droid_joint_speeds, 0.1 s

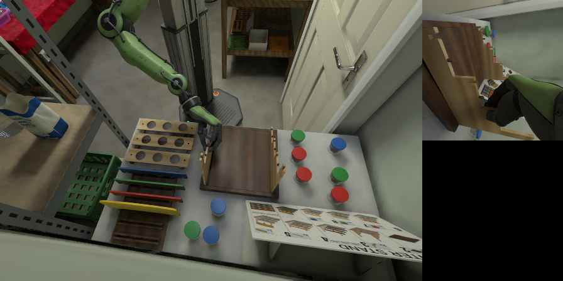R joints -20 60 93 -21 4, 471 -551 145, 39 -69 -61, 88 47 4, 1, tips 15 38 124, 25 53 126, 6 54 125, -10 37 59. Torso joints 802. Base. Camera 708 -792 741, -35 38 -85, 79 61 -6

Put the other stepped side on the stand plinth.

[-0.02, 0.01, -0.01, 0.08, 0.01, 1.00, 0.000, 0.000, 0.000, 0.000, 0.000, 0.000, 0.000, 0.000, 0.000, 0.000, 0.000, 0.000, 0.000, 0.000, 0.000, 0.00]
